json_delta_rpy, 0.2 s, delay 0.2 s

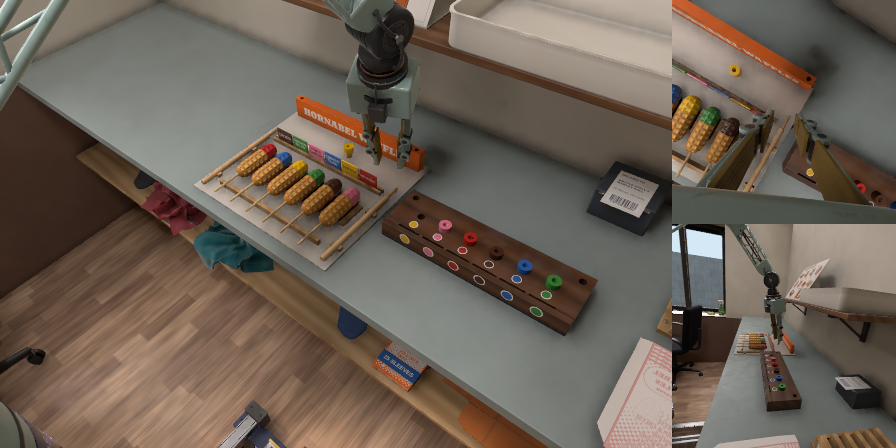R 950 -70 898, 20 7 -98, 38 -92 1, 40. Camera 252 -576 1622, 48 47 -74, 65 -76 -7

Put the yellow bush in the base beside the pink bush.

{"arm": {"position": {"x": 11.4, "y": 42.6, "z": 0.2}, "rotation": {"roll": -0.2, "pitch": 0.6, "yaw": 0.4}}}
